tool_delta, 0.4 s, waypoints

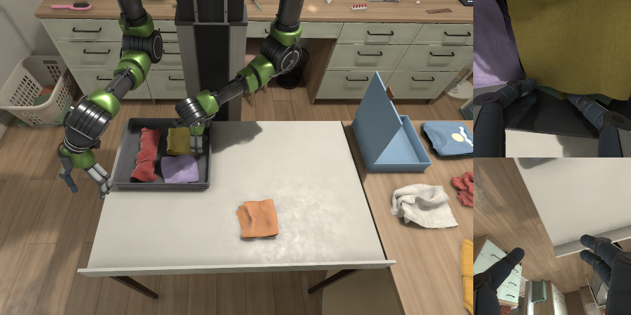R -400 706 348, 2 91 -42, 98 -9 -16, 77, tips 0 -48 145, 12 46 146, -12 46 146. L -118 842 617, -1 99 -10, 7 10 99, 41, tips 0 29 145, 12 -29 147, -12 -29 146. Base. Camera 868, 3 83 55, 100 -3 0

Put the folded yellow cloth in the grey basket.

R500500500500500500501t500500500i500500500m500500500 L500497501501500500476t500488501i500514500m500513500 B500500500
